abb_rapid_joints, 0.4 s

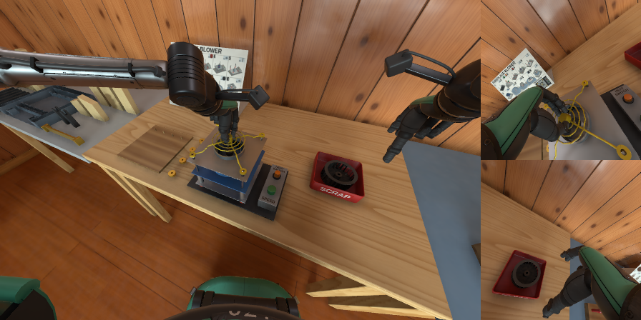R joints 110 82 -88 132 -116 95 -99, 438 -322 228, 0 0 -100, 82 -57 0, 96, tips 15 -12 123, 23 106 124, 6 106 126, -10 40 66, -22 39 60. L joints 119 45 -105 123 65 -69 73, 478 64 198, 3 1 -100, -98 21 -3, 14, tips 15 -31 124, 24 -59 125, 6 -61 125, -10 -43 56, -22 -42 51. Torso joints 234. Base. Head 4 41. Camera 142 6 482, 66 5 -75, 7 -100 -1
T_ROB_R: MoveAbsJ [110.2,82.1,-88.5,131.9,-116.4,94.6,-99.2], vmax, fine, tool0;
T_ROB_R: g_MoveTo 96.0;
T_ROB_R: Set_thumb [15.4,-12.3,123.0];
T_ROB_R: Set_index [23.4,106.0,124.1];
T_ROB_R: Set_middle [6.1,106.2,125.5];
T_ROB_R: Set_ring [-9.9,40.1,65.9];
T_ROB_R: Set_little [-21.5,38.7,59.8];
T_ROB_L: MoveAbsJ [119.1,44.8,-104.6,123.3,65.2,-68.8,73.3], vmax, fine, tool0;
T_ROB_L: g_MoveTo 13.7;
T_ROB_L: Set_thumb [14.6,-31.5,123.8];
T_ROB_L: Set_index [24.1,-59.5,125.2];
T_ROB_L: Set_middle [6.0,-61.0,125.0];
T_ROB_L: Set_ring [-10.3,-42.9,55.9];
T_ROB_L: Set_little [-22.1,-42.1,50.8];
Set_torso [233.7];
Set_base [0.0,0.0,0.0];
Set_head [4.0,41.1];

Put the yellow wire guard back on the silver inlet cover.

T_ROB_R: MoveAbsJ [110.1,82.1,-88.6,131.9,-116.5,94.6,-99.1], vmax, fine, tool0;
T_ROB_R: Set_thumb [15.5,-12.4,123.2];
T_ROB_R: Set_index [23.4,106.0,124.2];
T_ROB_R: Set_middle [6.0,106.7,125.5];
T_ROB_R: Set_ring [-9.9,40.0,65.9];
T_ROB_R: Set_little [-21.3,38.6,59.8];
T_ROB_L: MoveAbsJ [118.8,44.8,-105.4,123.6,64.3,-68.2,73.9], vmax, fine, tool0;
T_ROB_L: g_MoveTo 0.1;
T_ROB_L: Set_thumb [16.2,-41.7,120.7];
T_ROB_L: Set_index [22.8,-53.4,123.1];
T_ROB_L: Set_middle [5.9,-56.9,123.2];
T_ROB_L: Set_ring [-10.4,-43.2,55.8];
T_ROB_L: Set_little [-21.6,-41.7,51.0];
Set_base [0.0,0.1,0.0];
